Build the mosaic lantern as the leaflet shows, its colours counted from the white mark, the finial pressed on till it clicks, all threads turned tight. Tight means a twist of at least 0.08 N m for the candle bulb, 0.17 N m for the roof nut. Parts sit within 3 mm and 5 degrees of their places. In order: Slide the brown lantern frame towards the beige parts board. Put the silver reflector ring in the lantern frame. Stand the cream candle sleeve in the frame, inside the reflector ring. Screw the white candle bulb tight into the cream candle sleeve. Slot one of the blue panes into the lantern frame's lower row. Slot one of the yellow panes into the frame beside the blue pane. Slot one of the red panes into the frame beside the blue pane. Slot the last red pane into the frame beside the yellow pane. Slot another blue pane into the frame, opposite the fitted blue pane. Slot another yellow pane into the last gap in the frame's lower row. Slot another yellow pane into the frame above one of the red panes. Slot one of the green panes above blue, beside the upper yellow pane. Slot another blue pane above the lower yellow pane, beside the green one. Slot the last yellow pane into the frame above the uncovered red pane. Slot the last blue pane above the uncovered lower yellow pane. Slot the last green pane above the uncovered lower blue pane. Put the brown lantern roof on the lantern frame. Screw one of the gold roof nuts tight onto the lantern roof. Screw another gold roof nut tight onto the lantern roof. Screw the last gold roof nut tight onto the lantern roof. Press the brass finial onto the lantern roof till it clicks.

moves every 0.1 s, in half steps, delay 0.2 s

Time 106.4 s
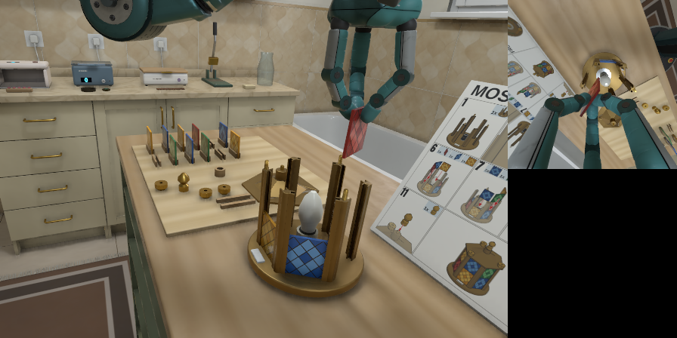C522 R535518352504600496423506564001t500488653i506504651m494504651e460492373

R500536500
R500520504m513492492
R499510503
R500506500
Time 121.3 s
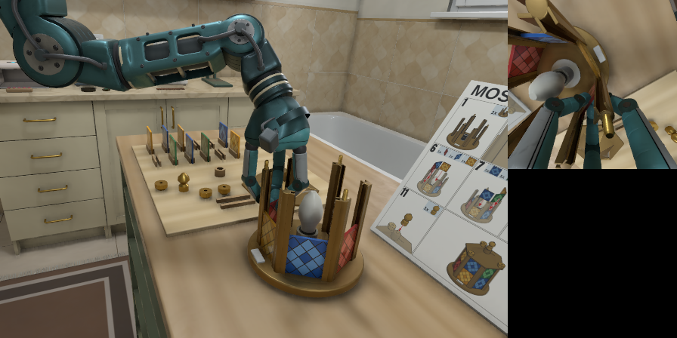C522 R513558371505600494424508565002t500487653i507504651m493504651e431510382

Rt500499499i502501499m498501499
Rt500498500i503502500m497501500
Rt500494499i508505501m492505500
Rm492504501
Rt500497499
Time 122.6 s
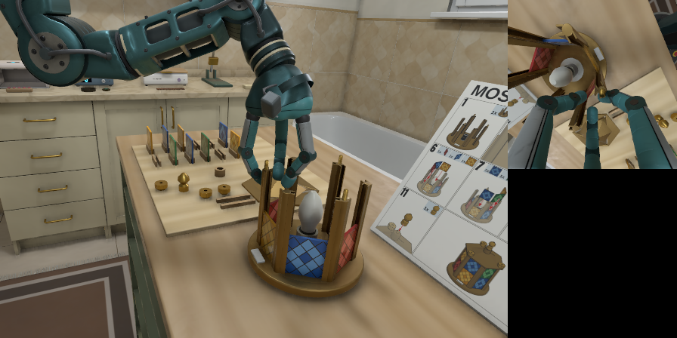C522 R512542371505600494424508565021t500481652i516509652m484509652e435509382

R449458571507474506500
R428488599510464509500
R418506611512460508500
R415518615512458508500
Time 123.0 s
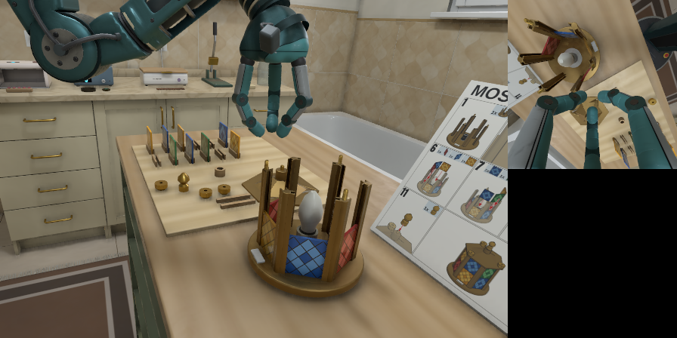C522 R505528381503600497416504554021t500481652i516509652m484509652e432509385

R417524614514458507500
R418526611516458507500
R418526611515458505500
R417526614517458504500
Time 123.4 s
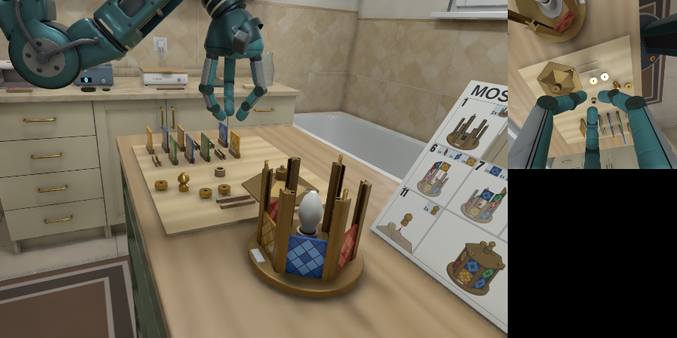C522 R488531405498600506404497528021t500481652i516509652m484509652e420513387

R417526614516458502500
R417526614518460501500
R419528613518460501500
R420530611518460501500
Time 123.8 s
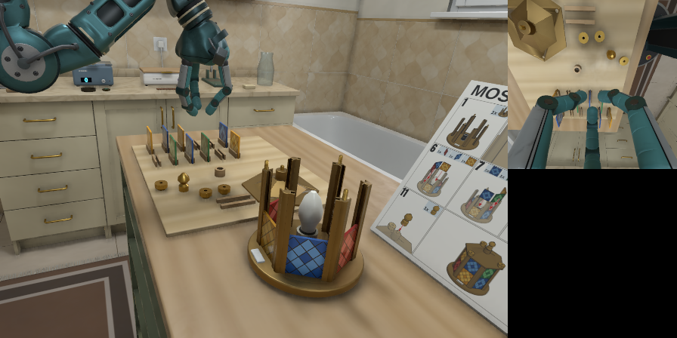C522 R471535428494599514400494498021t500481652i516509652m484509652e411515387

R420534611517460499500
R426546604519464499500
R434564592516468498500
R451576565513478499500
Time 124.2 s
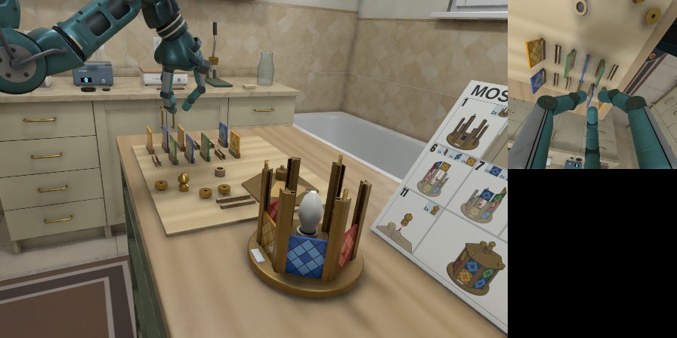C522 R455541451489597522405497469021t500481652i516509652m484509652e406515386

R475580534
R493570509504498500500
R500550500
R502528499
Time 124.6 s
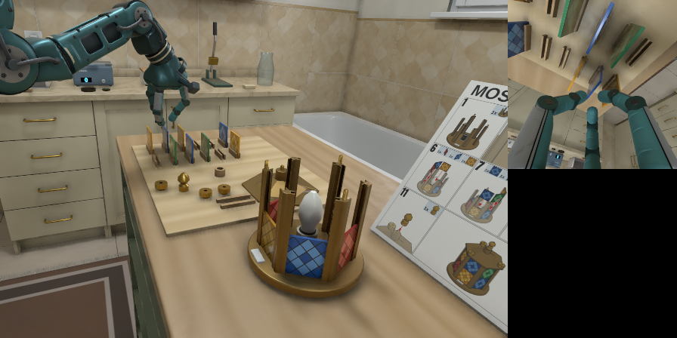C522 R446555462487595527410499457021t500481652i516509652m484509652e404515384

hold
R500506500
hold
hold
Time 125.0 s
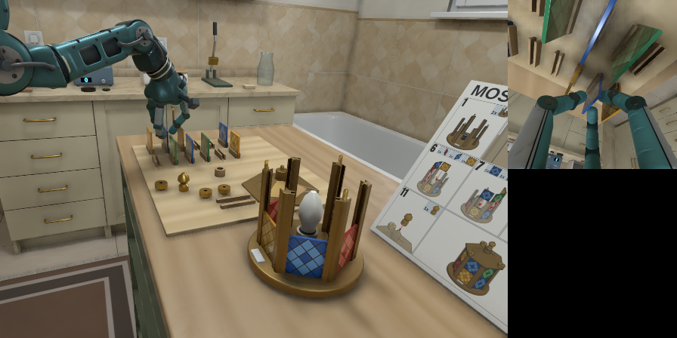C522 R447560462487595528410500457021t500481652i516509652m484509652e403515383

hold
Rt500505500i496498500m503498500
hold
Rt500505500i496497500m504498500
Rt500505500i495497500m504498500
Rt500505500m504498500
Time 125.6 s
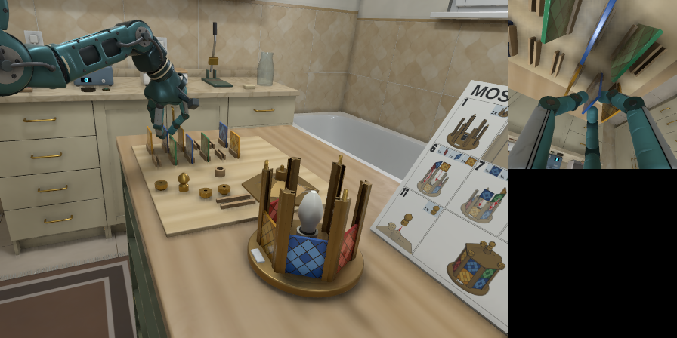C522 R447560462487595528410500457014t500485652i514508653m486508652e403515383

Rt500505500i495497500m504498500
Rt500500499i500500499m504498500
Rt500499499i500500499m505497500
Rm505497499
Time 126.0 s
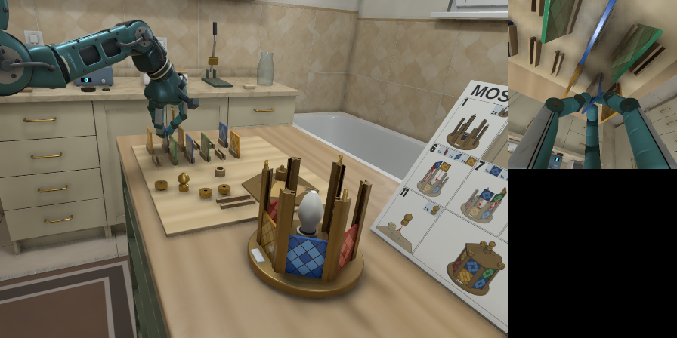C522 R447560462487595528410500457008t500489653i510506654m489506653e403515383

Rt500504498i496498498m503498498
Rt500510496i490494495m508496495
Rt500515493i484491491m513492491
R500486500t500515493i485491491m514491490
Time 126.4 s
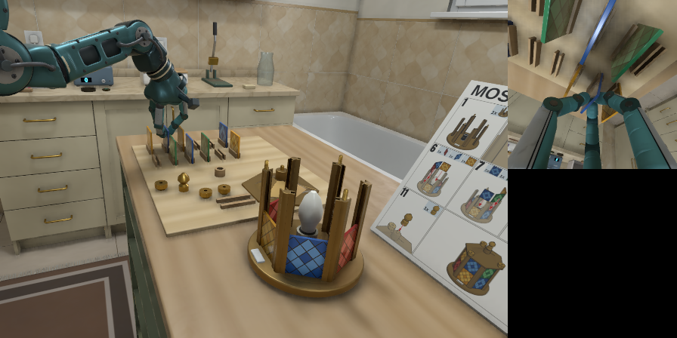C522 R446560462487595528410500457005t500487652i510506652m492505653e403515383

R499456503i488492492m513492491
R510426492498506501500t500514493m512492491
R527412472494520500500m512492492
R551418446489536500500i489492493m512492492
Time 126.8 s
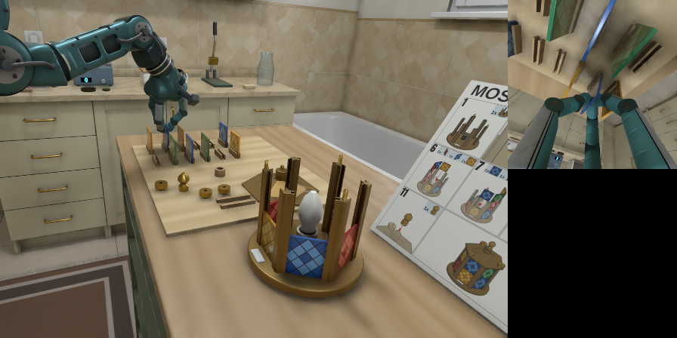C522 R446554462487595528410500457001t500488653i506504651m494504651e404515384

R571436425485552500500i489492493m511492492
R583452414483560501500i487492492m513492491
R589464407483566501500
R591468406484568498500
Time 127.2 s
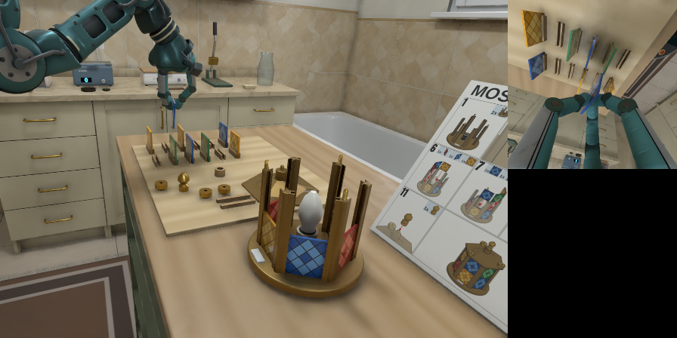C522 R458538450494597523401498484001t500488653i506504651m494504651e409515388

R591470406485568495500
R591470406487568495500
R590472404488568492500
R590472404492568490500
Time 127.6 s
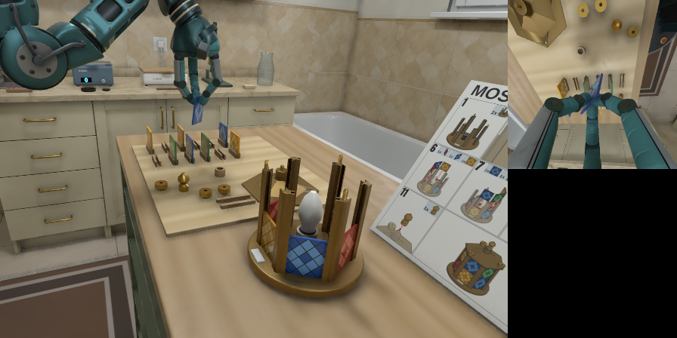C522 R476531431504599515405500531001t500488653i506504651m494504651e417513393

R592472404494568490500
R592472404495568487500
R592472404495568487500
R592472404498568486500
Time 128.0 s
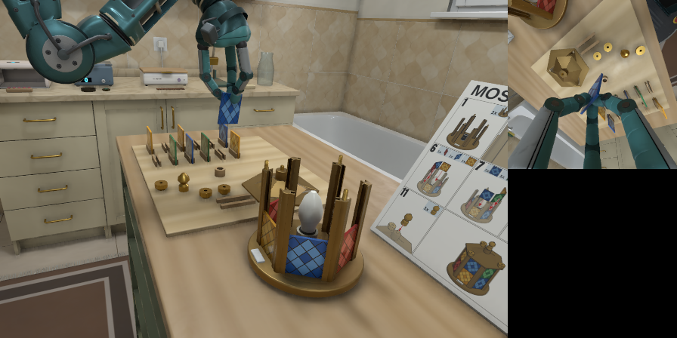C522 R495525411515599506430507571001t500488653i506504651m494504651e429509394

R590472404499568483500
R589476405501568482500
R588482408504568483500
R573500420507564486500
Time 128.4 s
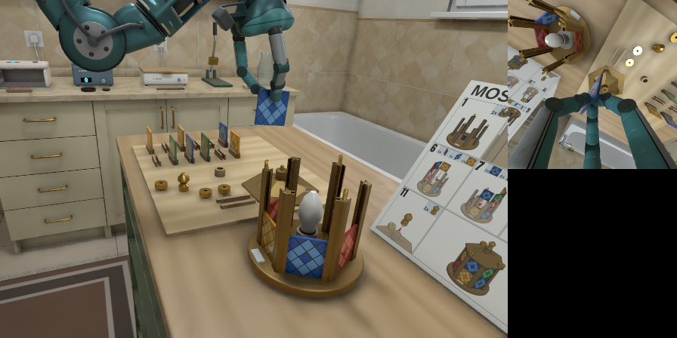C522 R514519391526597495472512595001t500488653i506504651m494504651e444503393

R551524445509554490500
R525542470507538495500
R509544490504518498500
R499536498
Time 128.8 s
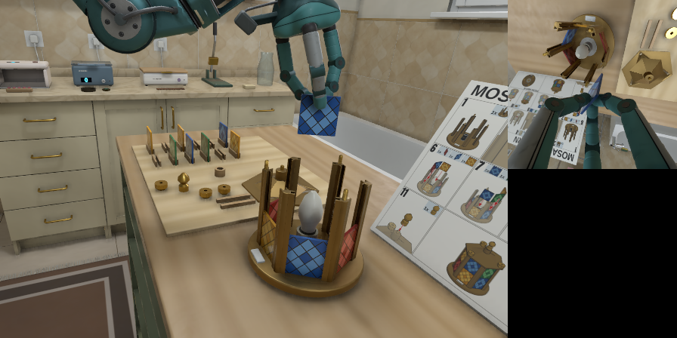C522 R527520376530595489514507599001t500488653i506504651m494504651e454497389

R498522501500500500500
R498512501
hold
hold
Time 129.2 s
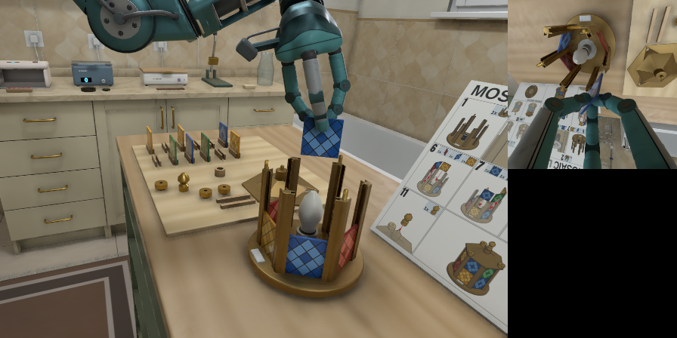C522 R527526376529595488519506598001t500488653i506504651m494504651e453497389

hold
hold
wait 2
R499504503501502502500
R500504504500504504500
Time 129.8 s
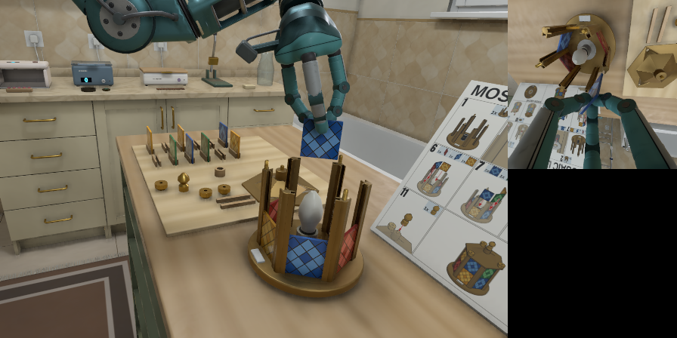C522 R527526376529595488518506598001t500488653i506504651m494504651e453498389

R500508504
R498512501
R497516499
R499516498
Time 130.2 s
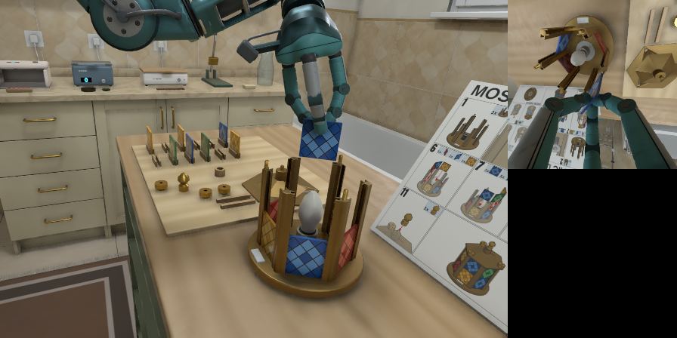C522 R527527376527595488520507598001t500488653i506504651m494504651e454497389

R500512500
hold
hold
hold
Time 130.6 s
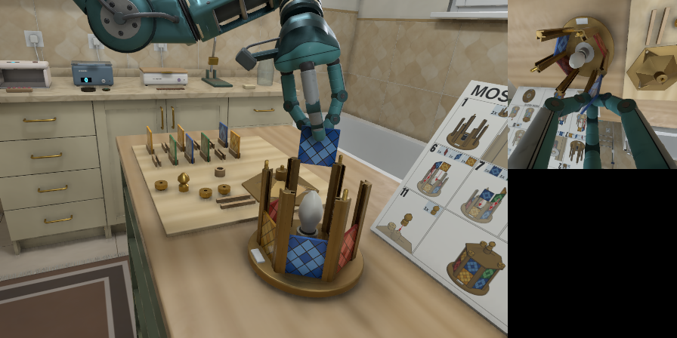C522 R527529376527595488520507598001t500488653i506504651m494504651e453497389

R500528500
R500554500
R500574500
R500578500
R500580500
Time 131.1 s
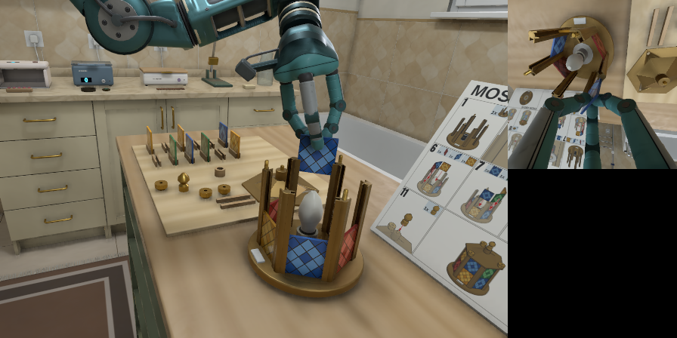C522 R527536376527595488520507598001t500488653i506504651m494504651e451499389

R500576500
R500564500
R500552500
R500536500
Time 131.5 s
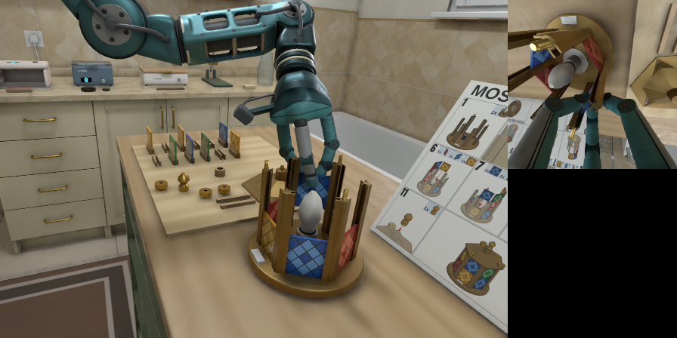C522 R527552376527595488520507598001t500488653i506504651m494504651e450500389

R500524500
hold
hold
hold
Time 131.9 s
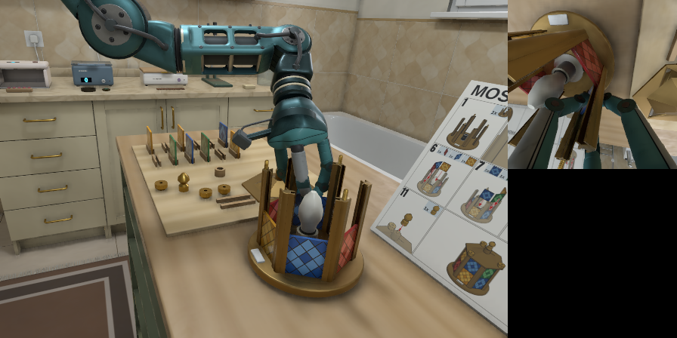C522 R527558376527595488520507598001t500488653i506504651m494504651e450500389

R501504502500502500500t500512493i489494492m511493492
Rt500504497i497498497m503498497
Rt500496499i507504500m493504500
Rt500493500i510506502m490506501
Rt500493500i511506502m489506502
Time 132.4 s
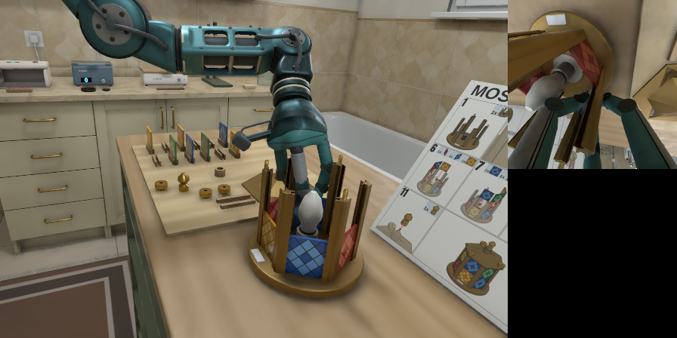C522 R527558376527595487521507598002t500487652i507504650m493504651e450499389

Rt500495501i507504502m493504502
Rt500499501i502501501m498501501
hold
R502486499t500501500
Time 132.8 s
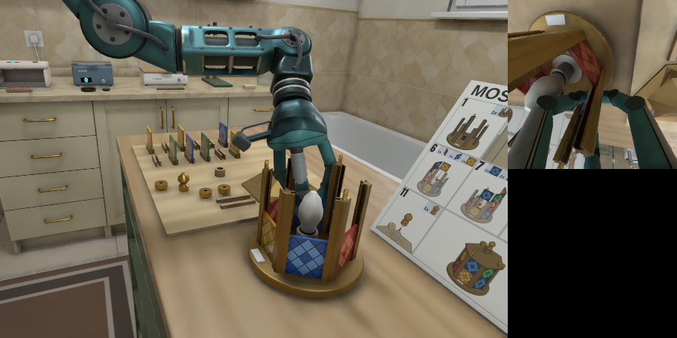C522 R527559376527595488521507598023t500480652i517510652m483510652e450499389

R502458499
R502432499
R500414500
R499408503500498500500
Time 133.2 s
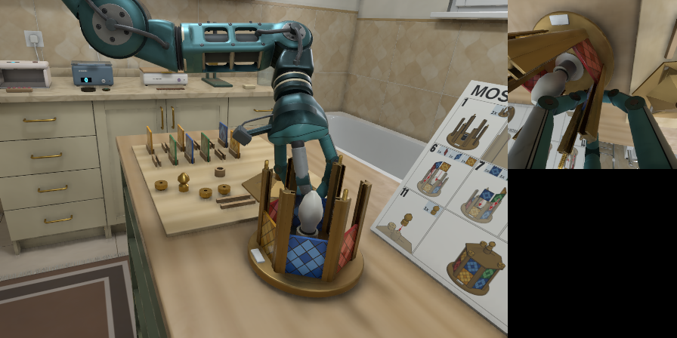C522 R527553376527595488521507598021t500481653i516509653m483510653e450500389

R499406507498496501500
R489424531498486505500
R476456568495470509500
R461490600493458514500
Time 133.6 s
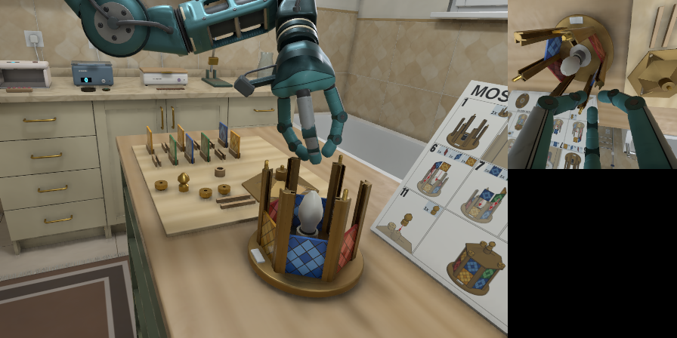C522 R527533377528595488519507598021t500481653i516509653m483510653e452498390

R454510619492452516500
R451518624493452516500
R450524626496452517500
R450526625498452516500
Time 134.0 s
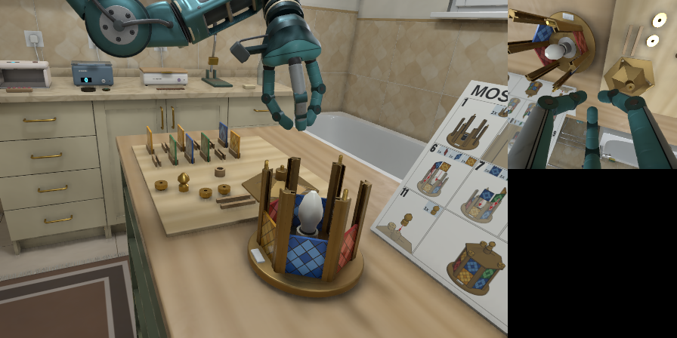C522 R519531398521597490488512599021t500481653i516509653m483510653e446501399

R450524625500452515500
R450524625500452515500
R450526626502452514500
R450530626502452514500
